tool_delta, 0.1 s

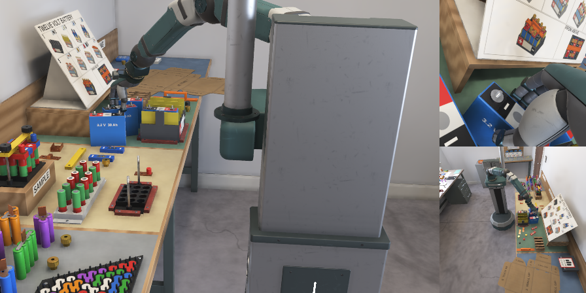R -315 524 1584, -9 99 -6, -58 0 81, 35, tips 15 23 124, 21 74 126, 5 72 125. Base. Camera 1431, 1 37 93, 100 -4 0

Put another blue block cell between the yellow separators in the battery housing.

R501500500500500500521t500488500i500512500m500512500 B500500500
